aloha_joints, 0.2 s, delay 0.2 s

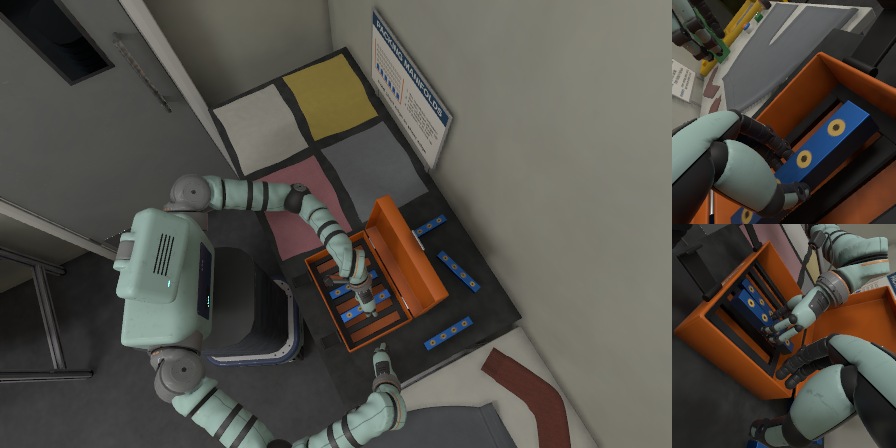R joints 67 58 -34 79 135 -100 -42, 577 -234 161, 26 3 -97, -14 99 0, 44, tips 13 11 105, 18 68 105, 3 68 106. L joints 70 19 -44 82 85 -87 23, 535 -70 73, -1 2 -100, -43 90 2, 19, tips 13 -23 104, 19 -55 105, 3 -55 104. Torso joints 226. Base. Camera 524 -245 1319, -5 33 -94, 100 -6 -7
[1.225, 0.334, -0.771, 1.430, 1.483, -1.513, 0.394, 0.24, 0.013, -0.023, 0.104, 0.019, -0.055, 0.105, 0.003, -0.055, 0.104, 1.170, 1.012, -0.590, 1.375, 2.351, -1.742, -0.724, 0.54, 0.013, 0.011, 0.105, 0.018, 0.068, 0.105, 0.003, 0.068, 0.106, 0.226, 0.000, 0.000, 0.000]

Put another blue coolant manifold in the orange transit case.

[1.218, 0.462, -0.798, 1.577, 1.610, -1.660, 0.505, 0.06, 0.016, -0.049, 0.093, 0.017, -0.039, 0.099, 0.004, -0.045, 0.100, 1.170, 1.013, -0.590, 1.375, 2.351, -1.742, -0.724, 0.54, 0.013, 0.011, 0.105, 0.018, 0.068, 0.105, 0.003, 0.068, 0.106, 0.226, 0.000, 0.000, 0.000]
